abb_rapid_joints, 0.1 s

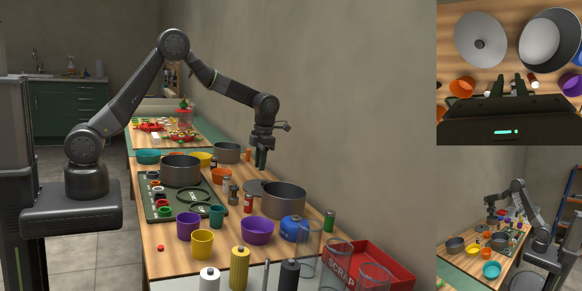R joints 4 47 64 0 69 -4, 654 -110 137, -1 0 -100, -1 -100 0, 24. Torso joints 480. Base. Camera 142 -1135 533, 31 91 -28, 95 -30 6
MoveAbsJ [4.3,47.3,63.9,-0.1,69.1,-3.6], vmax, fine, tool0;
g_MoveTo 24.0;
Set_torso [480.1];
Set_base [0.0,0.0,0.0];

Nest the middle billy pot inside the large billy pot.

MoveAbsJ [5.8,52.9,55.4,-0.2,71.7,-5.2], vmax, fine, tool0;
Set_base [0.0,0.2,0.0];
